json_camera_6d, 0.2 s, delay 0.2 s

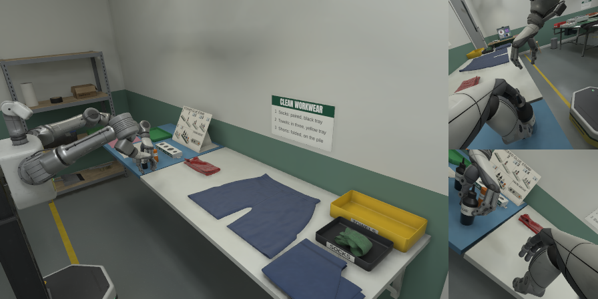R -465 124 1780, 10 91 41, 76 -34 56, 43, tips 14 21 134, 25 80 135, 6 80 135, -11 81 131. L -539 68 1982, -20 97 15, -66 -25 71, 32, tips 15 -28 134, 25 -76 136, 7 -76 135, -11 -71 131. Base. Camera 851, -6 -92 -38
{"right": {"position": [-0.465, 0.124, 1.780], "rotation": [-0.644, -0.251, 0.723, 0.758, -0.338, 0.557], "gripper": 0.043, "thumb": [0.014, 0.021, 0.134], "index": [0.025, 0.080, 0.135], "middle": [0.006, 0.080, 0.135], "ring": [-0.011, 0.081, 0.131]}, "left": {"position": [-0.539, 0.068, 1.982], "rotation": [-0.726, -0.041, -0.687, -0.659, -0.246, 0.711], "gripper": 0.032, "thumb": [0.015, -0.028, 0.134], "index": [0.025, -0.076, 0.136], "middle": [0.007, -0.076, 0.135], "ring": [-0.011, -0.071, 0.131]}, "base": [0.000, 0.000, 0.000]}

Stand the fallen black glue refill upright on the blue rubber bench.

{"right": {"position": [-0.465, 0.124, 1.779], "rotation": [-0.644, -0.252, 0.723, 0.758, -0.339, 0.557], "gripper": 0.044, "thumb": [0.014, 0.021, 0.134], "index": [0.025, 0.081, 0.135], "middle": [0.006, 0.081, 0.135], "ring": [-0.011, 0.081, 0.131]}, "left": {"position": [-0.540, 0.074, 1.985], "rotation": [-0.725, -0.041, -0.687, -0.660, -0.246, 0.710], "gripper": 0.017, "thumb": [0.013, -0.041, 0.131], "index": [0.024, -0.066, 0.133], "middle": [0.007, -0.074, 0.134], "ring": [-0.011, -0.072, 0.132]}, "base": [0.000, 0.000, 0.000]}
